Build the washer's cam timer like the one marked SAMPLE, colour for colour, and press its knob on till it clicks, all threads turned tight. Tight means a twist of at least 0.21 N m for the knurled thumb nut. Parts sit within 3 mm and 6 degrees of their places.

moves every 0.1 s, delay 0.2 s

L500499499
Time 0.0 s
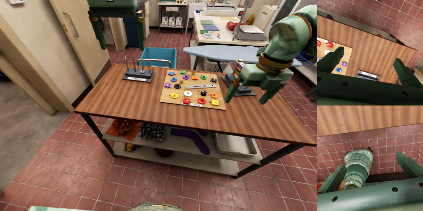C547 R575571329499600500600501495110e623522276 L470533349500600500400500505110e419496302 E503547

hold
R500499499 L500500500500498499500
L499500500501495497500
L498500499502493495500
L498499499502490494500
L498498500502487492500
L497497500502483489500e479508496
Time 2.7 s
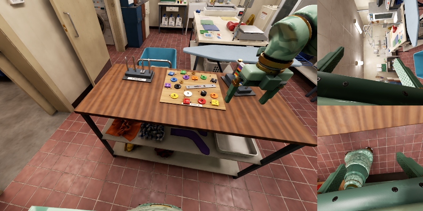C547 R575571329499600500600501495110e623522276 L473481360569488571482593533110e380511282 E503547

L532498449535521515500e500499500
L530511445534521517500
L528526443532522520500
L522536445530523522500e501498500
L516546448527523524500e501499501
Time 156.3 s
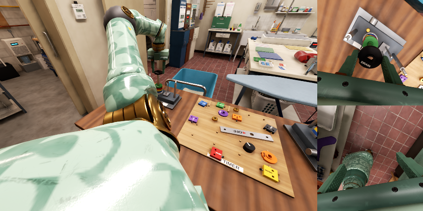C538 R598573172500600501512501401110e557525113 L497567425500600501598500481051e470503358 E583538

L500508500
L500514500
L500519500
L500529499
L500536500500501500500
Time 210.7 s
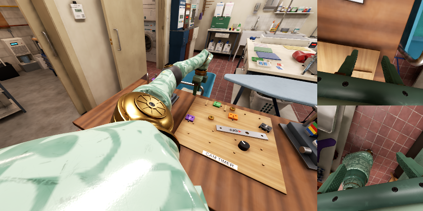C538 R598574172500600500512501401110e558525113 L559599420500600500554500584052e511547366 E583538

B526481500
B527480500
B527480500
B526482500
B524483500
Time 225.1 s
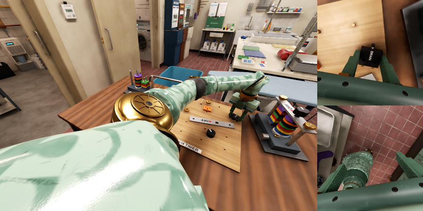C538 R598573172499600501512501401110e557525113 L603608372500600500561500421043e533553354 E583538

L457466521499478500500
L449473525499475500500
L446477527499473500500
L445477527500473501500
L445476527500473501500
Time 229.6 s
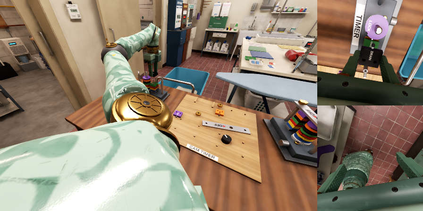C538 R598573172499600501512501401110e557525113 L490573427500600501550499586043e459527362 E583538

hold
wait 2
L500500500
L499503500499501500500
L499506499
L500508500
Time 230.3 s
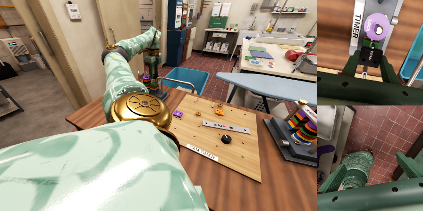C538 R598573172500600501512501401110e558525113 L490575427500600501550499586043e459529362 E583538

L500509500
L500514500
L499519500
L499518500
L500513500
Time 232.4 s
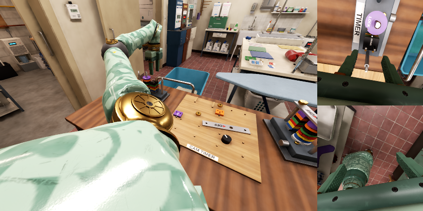C538 R598573172500600500512501401110e558525113 L493566426500600500555500583052e461524362 E583538

L559502471500525500500
L559506471499526499500
L557513472499526499500
L556521473500525500500
L554526474500525500500
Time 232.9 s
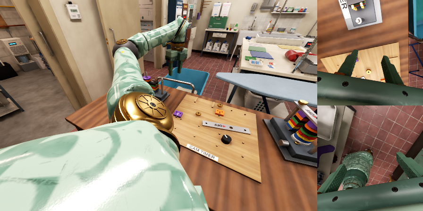C538 R598574172500600500512501401110e558525113 L524564412500600500585500552052e470525366 E583538

L553530474500525499500
L552531474499525499500
L552531475500524499500
L552531475500524499500
L552531475500524500500
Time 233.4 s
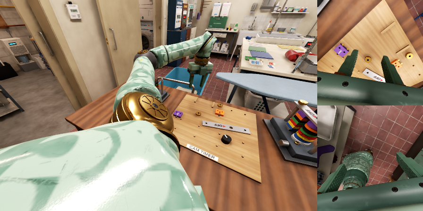C538 R598574172500600500512501401110e558525113 L552578398500600500600500509052e488536369 E583538

L551530475500524500500
L549528476500523499500
L538522481501518499500
L525515488501512499500
L511507495500506499500
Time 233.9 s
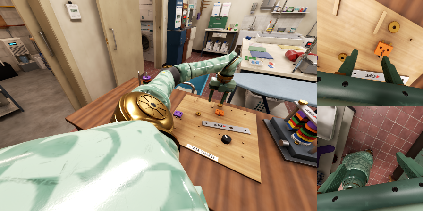C538 R598574172500600500512501401110e557525113 L579595386500600499594500466052e511549365 E583538

L503502499500502500500
hold
hold
hold
hold
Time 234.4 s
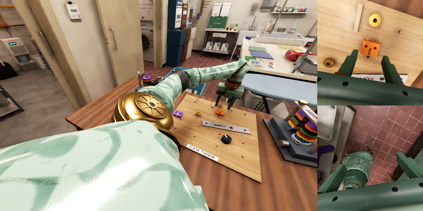C538 R598574172500600501512501401110e558525113 L587599382500600500589500455052e518551363 E583538

hold
L499499500
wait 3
L499504500
L500510501
L500519501500500499500
L500524501
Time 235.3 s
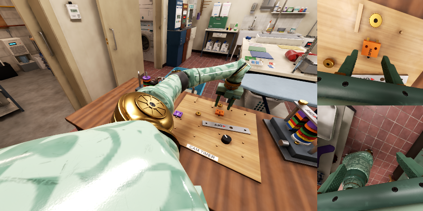C538 R598574172500600501512501401110e557525113 L586600383500600500589500455052e517551363 E583538

L499521500
L499514500
L500507500
L500503500500500500484
hold
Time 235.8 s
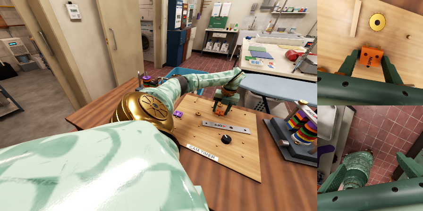C538 R598574172499600501512501401110e557525113 L586610383500600500589500455052e517555362 E583538

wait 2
L500498499
L500490499500500500504
L497480501500501500500
L487469506500507500500
L474461512500514500500
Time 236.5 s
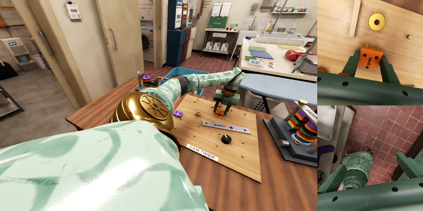C538 R598574172499600501512501401110e557525113 L587609383500600500589500455043e517555362 E583538

L462461518500521500500
L454466521499526500500
L451470522499528500500
L450470523500528500500
L450470523500528500500
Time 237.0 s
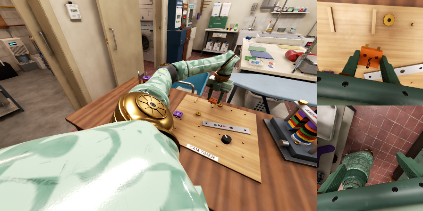C538 R598574172499600501512501401110e558525113 L572591389501600500573500432043e503544368 E583538

L450470522500528501500
L450470522500528501500
L450471523500528500500
L450473523500528500500e469483494
L449476523500529500500e473485494
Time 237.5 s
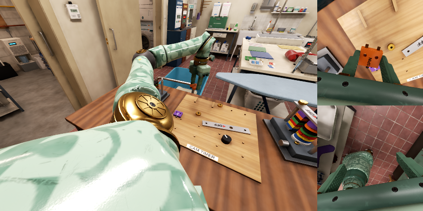C538 R598574172499600501512501401110e557525113 L546575401501600501530500405043e482533369 E583538

L447482524500529500500
L445488525500529501500
L445494525500528501500
L449499524500526500500e482491492
L461501518501520500500e487497495
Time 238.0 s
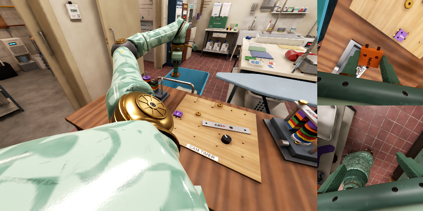C538 R598573172500600501512501401110e558525113 L518565413501600500479500402043e467524364 E583538

L474501512501514500500
L487500506
hold
hold
hold
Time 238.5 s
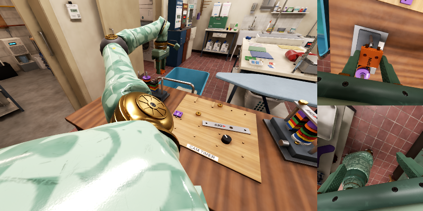C538 R598574172500600501512501401110e558525113 L500565421501600501450501414043e461521361 E583538

L500500499500501500500
B499500500
B494504500
B485510500
B478515500
B476516501
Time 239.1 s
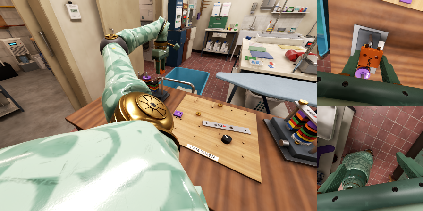C538 R598574172499600501512501401110e557525114 L500565421500600501449501414043e460521362 E583538

B480513501
B489507500
hold
hold
hold
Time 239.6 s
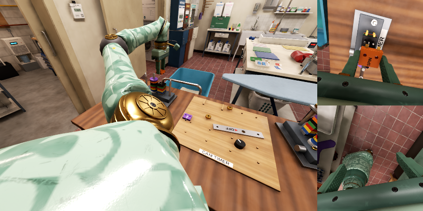C538 R598573172500600500512500401110e558525113 L501565421501600500449501414043e462521361 E583538

hold
hold
L500499500
hold
hold
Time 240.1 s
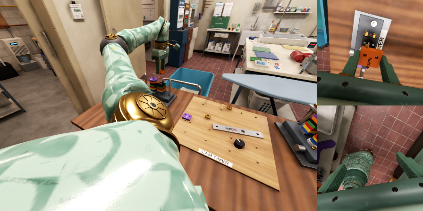C538 R598573172500600501512501401110e558525113 L500565421501600501449501414043e461521361 E583538

hold
L501510500
L502520501
L502525502
L502523502
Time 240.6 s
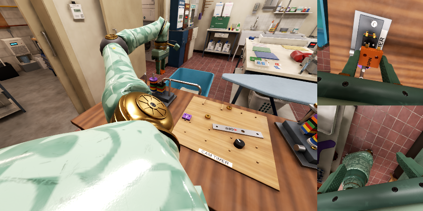C538 R598574172500600501512501401110e558525113 L501566421501600501449501414043e461521362 E583538

L501514501
hold
hold
hold
L500501499
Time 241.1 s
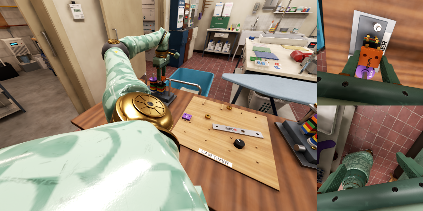C538 R598574172500600501512501401110e557525113 L502575422501600500449501414043e461525362 E583538

L500504499500500501500
L500508499
L500511500
L500513500
L500513500
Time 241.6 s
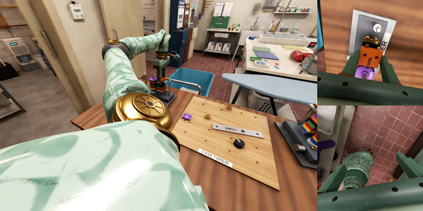C538 R598574172500600501512501401110e557525113 L502578422500600501449500414043e461525362 E583538

L500510499
L500505499
hold
hold
L499499500500500500510
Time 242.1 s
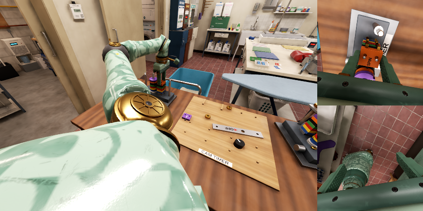C538 R598574172500600501512501401110e557525113 L502583422500600500449500414043e460527362 E583538

L499499500500500500509
hold
L500500500
L500499500
L500491500
L500479500
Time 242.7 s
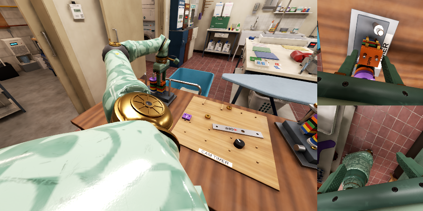C538 R598574172500600501512501401110e558525113 L502583422500600500449500414052e460527362 E583538

L500463499500499500500
L503453495500497500500
L517461481500488500500e500490498
L531478466500478500500e498499499
L540491458500472500500e500505501
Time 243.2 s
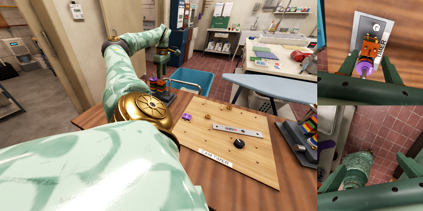C538 R598573172500600500512501401110e558525113 L502569421500600501451500413052e461521362 E583538

L542497455500470500500e504508503
L542502454499469500500e509512506
L542509454499469500500e512515507
L540518456500469500500e516516508
L538526458500469500500e518519508
